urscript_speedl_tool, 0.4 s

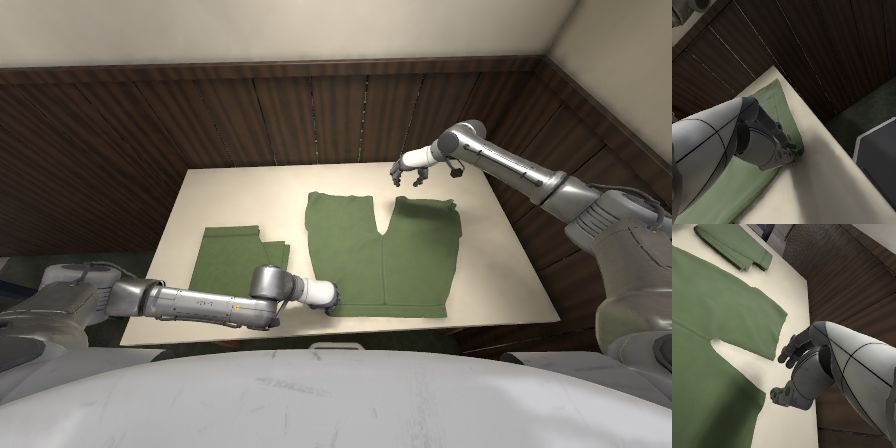R 240 608 554, 7 99 11, -97 4 24, 41, tips 14 22 134, 25 79 135, 6 79 135, -11 80 132. L -21 742 180, 17 99 1, -98 17 -3, 0, tips 17 -42 135, 26 -54 136, 3 -51 135, -12 -51 131. Base. Camera 762, 0 84 54, 100 0 0

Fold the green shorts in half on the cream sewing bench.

speedl(in_tool([0.026, 0.191, -0.010, -0.09, -0.12, -0.08]), a=5) # right
rq_move(156) # right
set_thumb([0.000, 0.000, 0.000]) # right
set_index([0.000, 0.000, 0.000]) # right
set_middle([0.000, 0.000, 0.000]) # right
set_ring([0.000, 0.000, 0.000]) # right
speedl(in_tool([0.000, 0.001, 0.000, 0.00, 0.00, 0.00]), a=5) # left
rq_move(255) # left
set_thumb([0.000, 0.000, 0.000]) # left
set_index([0.000, 0.000, 0.000]) # left
set_middle([0.000, 0.000, 0.000]) # left
set_ring([0.000, 0.000, 0.000]) # left
set_base([0.000, 0.000, 0.000])
